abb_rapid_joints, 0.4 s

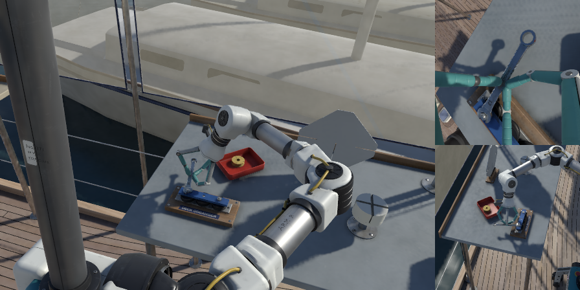R joints 104 33 -103 79 -61 67 -61, 613 14 26, -7 43 -90, 16 -88 -44, 4, tips 0 -17 167, 4 0 166, -4 1 166. Torso joints 245. Camera -216 -291 855, 77 20 -61, 28 -96 4
MoveAbsJ [104.2,32.8,-103.0,79.5,-60.7,67.2,-60.5], vmax, fine, tool0;
g_MoveTo 3.9;
Set_thumb [0.0,-17.0,167.0];
Set_index [4.2,0.1,166.4];
Set_middle [-3.7,0.7,166.2];
Set_torso [245.0];

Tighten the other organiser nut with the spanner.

MoveAbsJ [104.2,32.2,-102.9,78.7,-60.6,67.3,-60.8], vmax, fine, tool0;
g_MoveTo 7.7;
Set_thumb [0.0,-1.0,157.3];
Set_index [-13.5,-8.2,154.0];
Set_middle [12.6,-7.2,154.8];
